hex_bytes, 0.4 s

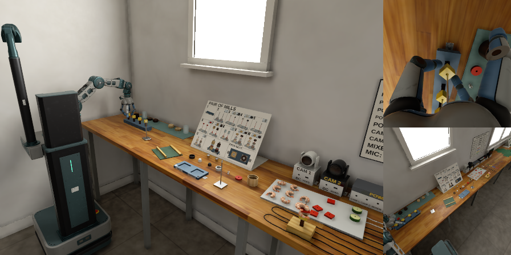R -569 625 2151, 0 100 0, 99 0 17, 38, tips 0 -29 158, 115 0 145, 0 28 158, -114 0 147. Base. Camera 1558, 1 33 94, 100 -2 0

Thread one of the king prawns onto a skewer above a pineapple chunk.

7BC7FB6798137F77F8C268008008008268007E280080080079D8007A9800800800
